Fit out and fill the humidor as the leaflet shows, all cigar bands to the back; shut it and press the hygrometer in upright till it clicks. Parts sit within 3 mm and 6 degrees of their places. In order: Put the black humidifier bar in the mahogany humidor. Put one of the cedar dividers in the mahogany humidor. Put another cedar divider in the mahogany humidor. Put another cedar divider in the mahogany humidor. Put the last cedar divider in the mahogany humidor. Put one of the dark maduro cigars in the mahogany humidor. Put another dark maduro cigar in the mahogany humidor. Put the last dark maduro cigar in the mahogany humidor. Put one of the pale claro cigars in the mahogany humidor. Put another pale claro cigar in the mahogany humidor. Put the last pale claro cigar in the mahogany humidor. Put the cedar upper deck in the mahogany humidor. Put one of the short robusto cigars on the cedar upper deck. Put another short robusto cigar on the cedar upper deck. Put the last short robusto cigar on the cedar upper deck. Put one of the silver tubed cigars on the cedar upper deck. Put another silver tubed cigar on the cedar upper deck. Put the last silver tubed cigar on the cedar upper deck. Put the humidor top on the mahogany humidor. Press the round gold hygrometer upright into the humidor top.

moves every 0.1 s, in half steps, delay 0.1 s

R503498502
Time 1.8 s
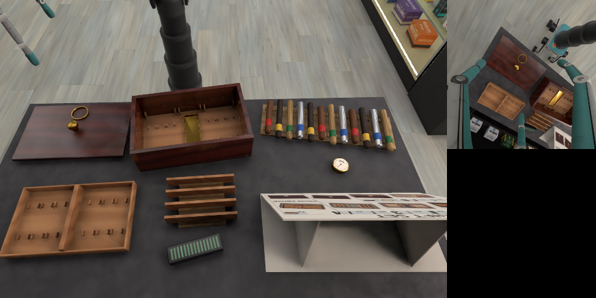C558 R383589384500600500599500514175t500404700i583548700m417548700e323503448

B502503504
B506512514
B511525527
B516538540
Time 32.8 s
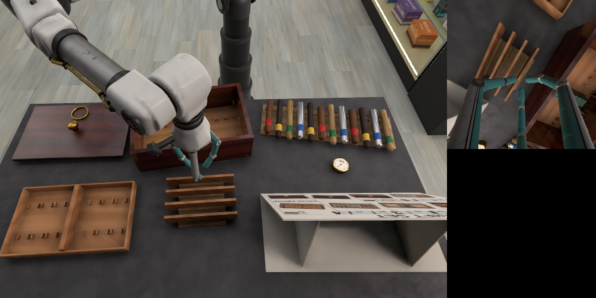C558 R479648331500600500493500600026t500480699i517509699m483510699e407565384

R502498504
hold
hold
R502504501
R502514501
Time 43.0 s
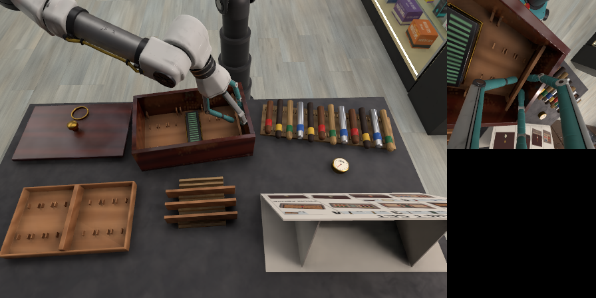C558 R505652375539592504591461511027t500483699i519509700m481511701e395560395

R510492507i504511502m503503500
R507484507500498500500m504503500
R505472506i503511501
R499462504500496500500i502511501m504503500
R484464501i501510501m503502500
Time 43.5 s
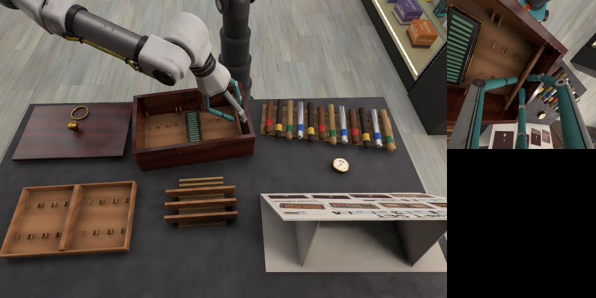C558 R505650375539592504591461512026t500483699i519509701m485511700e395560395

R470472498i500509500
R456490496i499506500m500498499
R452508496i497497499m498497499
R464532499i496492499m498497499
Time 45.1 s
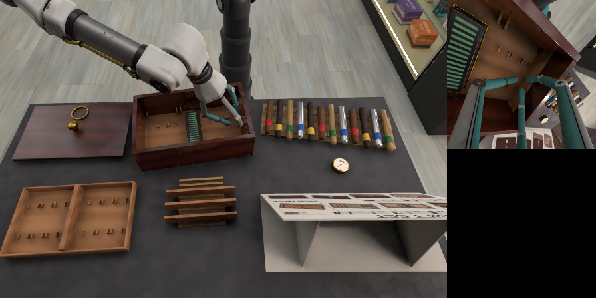C558 R503656375539592505591461513023t500483699i516509700m485509699e394560396

hold
R500478503
R500454503499496502500
R502420501499482504500
R501400496499464509500t500499500i501500499m499500500
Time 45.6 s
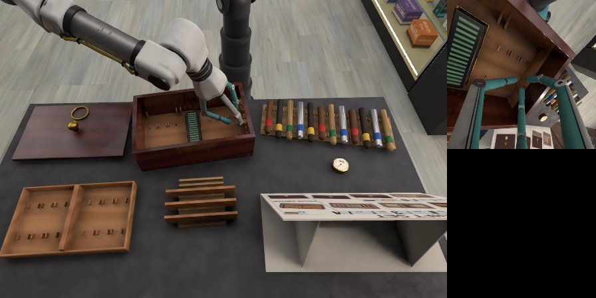C558 R502650375538592505591462516023t500483699i516509700m485509699e394558396

R493404468495446514500e516496477
R482422439493434517500t500498500i501501500m499501500
R470450411490428518500t500499500
R459470394489426519500t500499500i501501500m499501500
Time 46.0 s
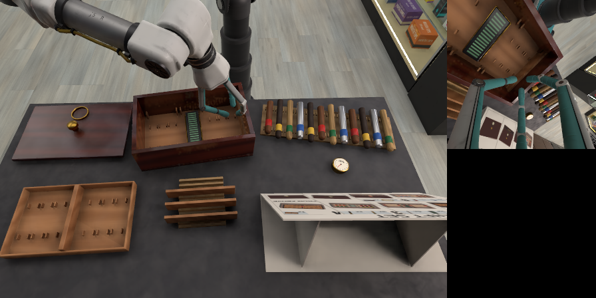C558 R500637369529595512585469542025t500481699i517510699m484509699e396558393

R455486383487424518500t500499500
R451490378486424517500i501500500m499500500
R450494375483424515500m499500500
R449494377480426511500t500499500m499500500
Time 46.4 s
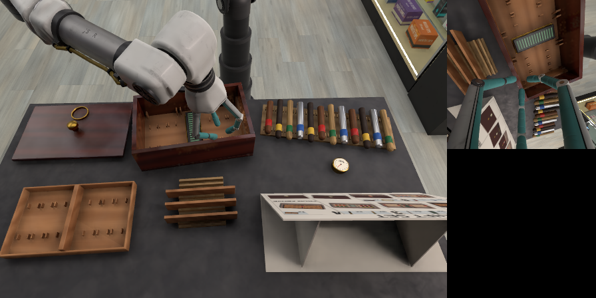C558 R490635347512598515557481580027t500480699i518510699m483510699e406563384

R451500385479426510500
R456510396479426510500
R464538419479430510500
R473566440481438506500
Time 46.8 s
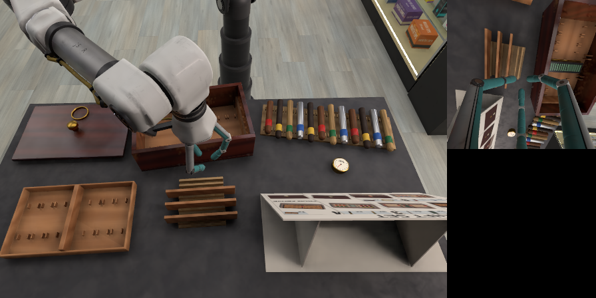C558 R483636329504600508524491597028t500479699i518510699m482510699e411563380

R484576467483452503500
R492566487487466501500
R498540499493480500500
hold
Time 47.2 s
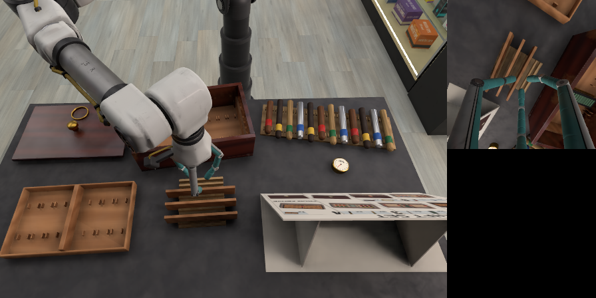C558 R480648323500600501497499600028t500479699i518510699m482510699e412566380

hold
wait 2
R500506503
R500514503
R500528503
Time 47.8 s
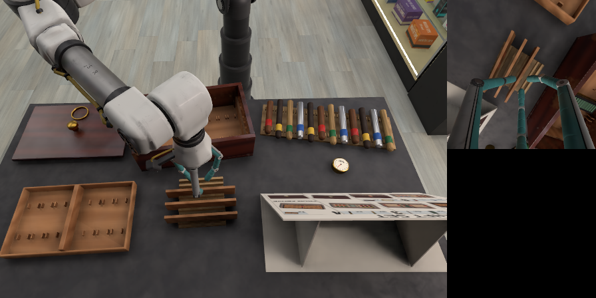C558 R480650323500600500495500600028t500479699i518510699m482510699e412567380

R500536503
R500534503
R500524503
hold
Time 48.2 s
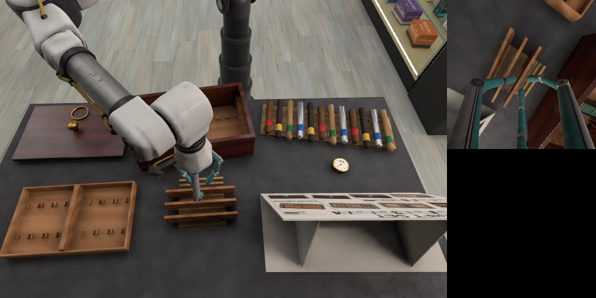C558 R480655323500600500495500600028t500479699i518510699m482510699e412568380

hold
hold
Rt500503500i498499500m502499500
Rt500505500i496498500m504498500
Ri496498500
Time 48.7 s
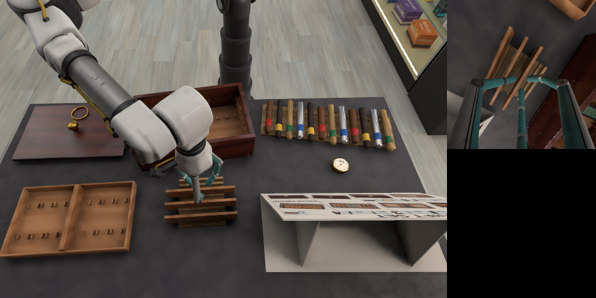C558 R480657323500600500495500600027t500480699i517510699m483510699e412569380

Rt500505500i496498500m504498500
Rt500505500i496498500m504498500
Rt500505500i496498500m504498500
Rt500505500i496498500m504498500
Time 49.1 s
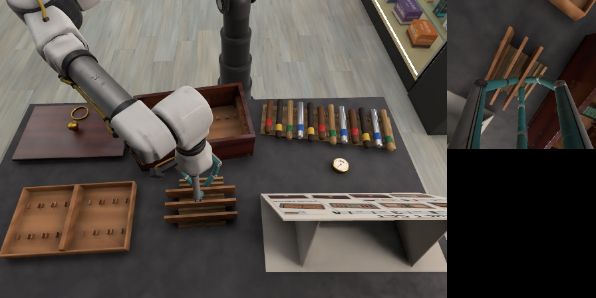C558 R480657323500600500495500600015t500486699i512507699m488507699e412569380

Rt500501500i496497500m504497500
Ri500499500m504497500
Rt500499500m504497500
Rm505497500
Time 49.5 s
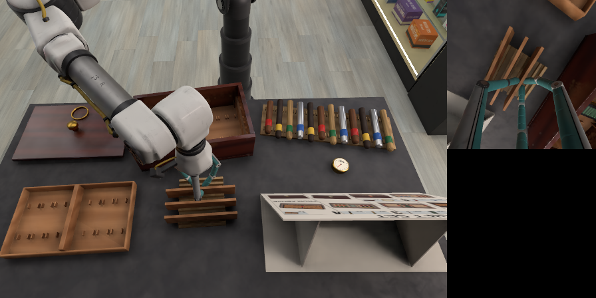C558 R480657323500600500495500600009t500488700i509506700m492505700e412569380

Rm505496500
Rt500504499i497498499m503497499
Rt500508497i491495497m507495496
Rt500512496i487493495m511492494
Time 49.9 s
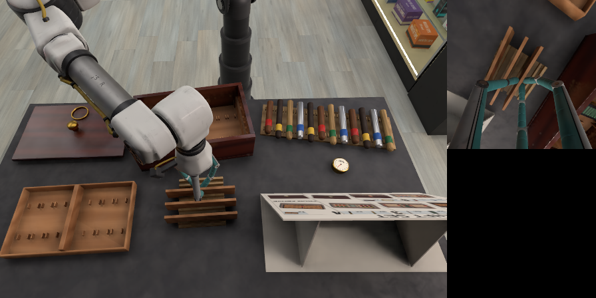C558 R480657323500600500495500600007t500487700i510505699m495504700e412569380

Rt500513495i488493495m512491493
Rm512490494
R500488503t500512496i489493495
R500470503m511491494
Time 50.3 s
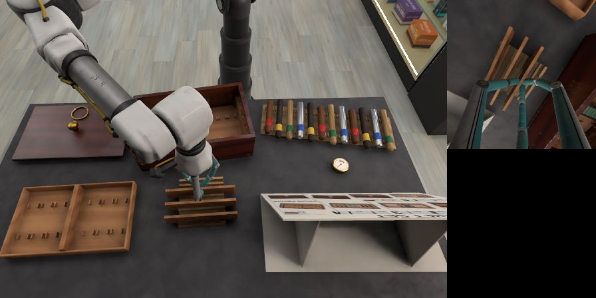C558 R480657323500600500495500600003t500489699i506504698m497504699e412569380

R500444503500492503500
R502420501503476502500
R502400504508458506500
R499388504513444506500
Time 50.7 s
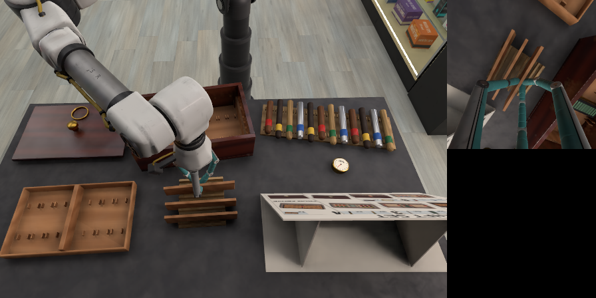C558 R480650323500600500490500600003t500489699i506504698m497504699e412567380

R492390519513434509500
R479404537513428509500
R464430563512426511500
R447456583511428512500
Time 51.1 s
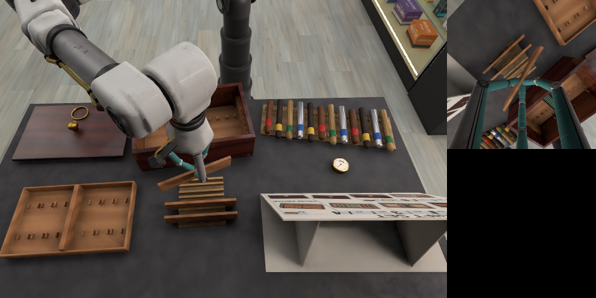C558 R478633325494600506457492590003t500489699i506504698m497504699e414563378

R437478597510428514500
R430492607510430514500
R429500612509430516500
R430502615507432517500
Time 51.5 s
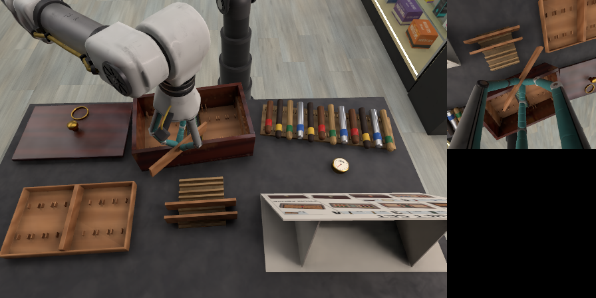C558 R466627342483598506422482559003t500489699i506504698m497504699e402558387

R430502615506432516500
R431500613504434515500
R437500600504442512500
R452498579502454511500
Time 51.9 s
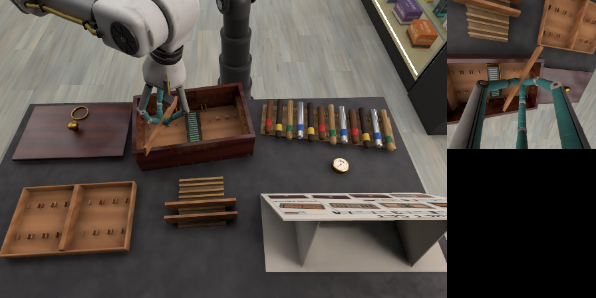C558 R455628358473596501408474529003t500489699i506504698m497504699e394554395

R469500552501470508500
R486498527502484504500
hold
hold
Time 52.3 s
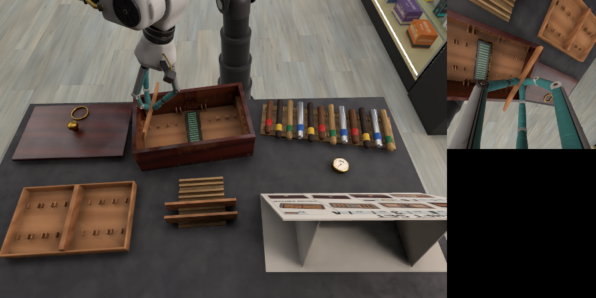C558 R448628368469595495405469508003t500489699i506504698m497504699e388549403

hold
R500508503500502503500
R499522504499502504500
R495546504499502509500
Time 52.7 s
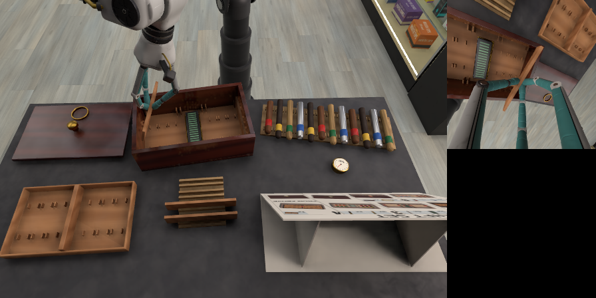C558 R447628368469595495405469507003t500489699i506504698m497504699e388549403

R493562503499498509500
R484566501502488511500
R476560500508476510500
R468552500510470510500
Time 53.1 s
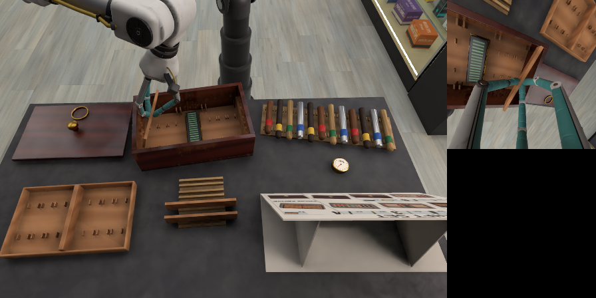C558 R446637368464593495407464506003t500489699i506504698m497504699e390552400

R468546500510470507500
R471540499507480505500
R476534500
R483528500
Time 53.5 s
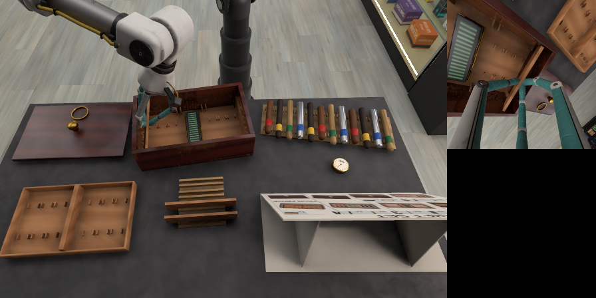C558 R440646367460592494409460489003t500489699i506504698m497504699e390552401

R491524503
R496518502
R498512503
hold
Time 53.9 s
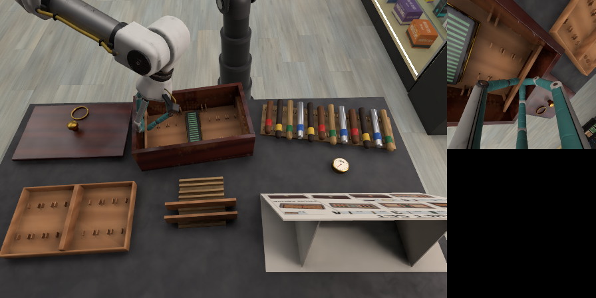C558 R438651367460592494409460488002t500489699i506504698m497504699e390552401

hold
Rt500509497i492495497m508493496
Rt500503499i497498499m503498499
Rt500499500i501500500m499500500
Rt500499500i501501500m499501500
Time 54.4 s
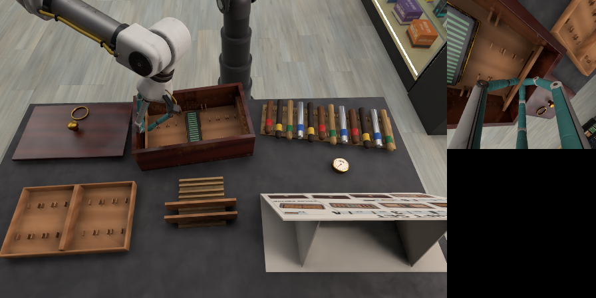C558 R438651367460591494409460488003t500488699i506504698m497504699e390552401

Rt500499500i502501500m498501500
Rt500498500i503502500
Rt500495500i507505501m493504500
Rt500494500i510506502m489506501
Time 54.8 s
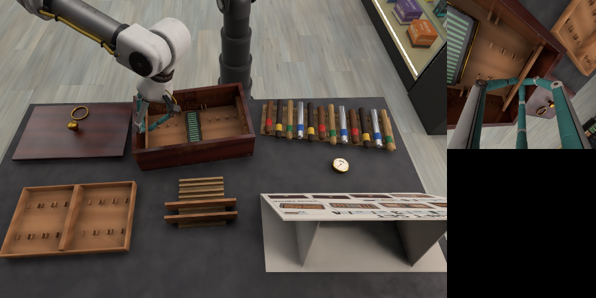C558 R438651367460591494409459488006t500485699i506503697m495504699e390552401

Rt500497500i512507502m487507501
R497500500t500501500i513508503m488507501
Ri512508503m491507501
Ri510508502m493507501
